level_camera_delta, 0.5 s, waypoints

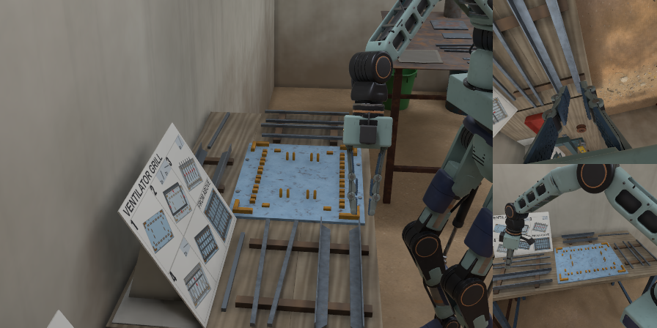R 230 676 1164, -5 93 -36, 99 0 -14, 23. Base. Camera 860, -1 45 90, 100 2 0

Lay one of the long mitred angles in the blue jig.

R509617513
